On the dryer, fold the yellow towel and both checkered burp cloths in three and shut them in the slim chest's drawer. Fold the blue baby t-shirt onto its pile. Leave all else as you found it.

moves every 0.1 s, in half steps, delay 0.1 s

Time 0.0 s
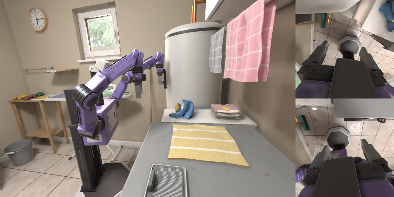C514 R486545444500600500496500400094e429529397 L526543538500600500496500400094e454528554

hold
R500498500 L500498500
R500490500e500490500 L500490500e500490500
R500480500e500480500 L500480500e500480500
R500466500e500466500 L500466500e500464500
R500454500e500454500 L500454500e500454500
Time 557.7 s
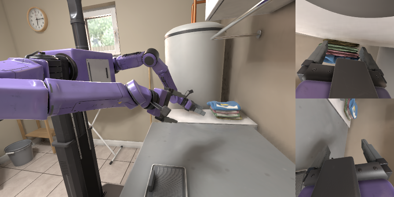C514 R529545379578542547536409522094e427505297 L590585473585548480523500597094e505487460

L419426508503500511500e461400478
L420420504503500511500e455398483
L424418503503500511500
L429416500503500511500e445396496
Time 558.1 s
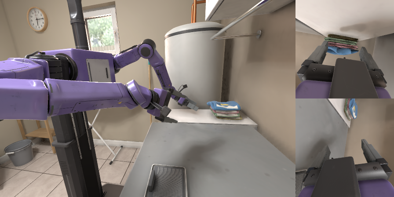C514 R529545379578542547536409522094e427505297 L579575474583553481523500597094e499472457

L434414499503500511500e441390516
L435412496502500513500e434388527
L439412495502502513500e428394527
L448420493501502511500e430410519
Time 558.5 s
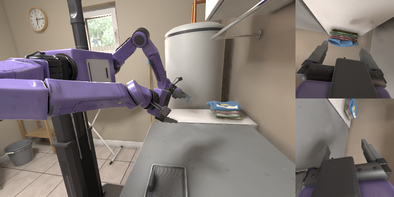C514 R529545379578542547536409522094e427505297 L569562474580558482522500598094e489456459

L460434495502502509500e439430516
L474456495e459456511
Le477476508
hold
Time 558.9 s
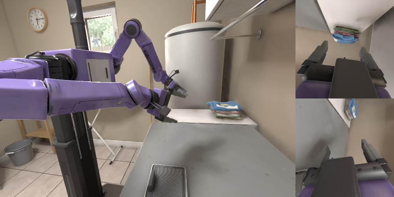C514 R529545379578542547536409522094e427505297 L563552473577561482523500597094e482447460

hold
hold
hold
hold
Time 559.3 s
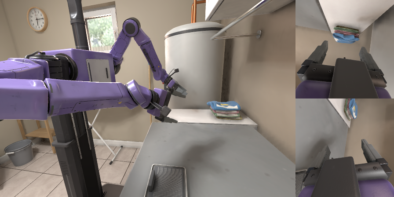C514 R529545379578542547536409522094e427505297 L563552473577562482523500597094e481447461

hold
hold
hold
hold
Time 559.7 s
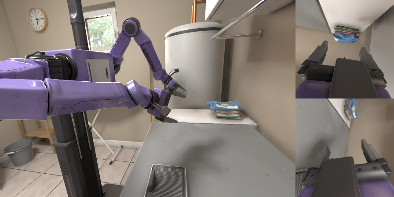C514 R529545379578542547536409522094e427505297 L563552473577562482523500597094e481447461

hold
hold
hold
hold
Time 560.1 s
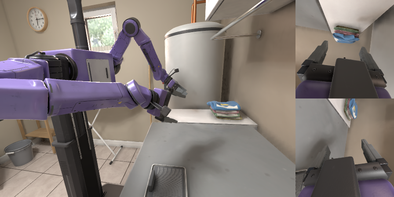C514 R529545379578542547536409522094e427505297 L563552473577562482523500597094e481447461

done
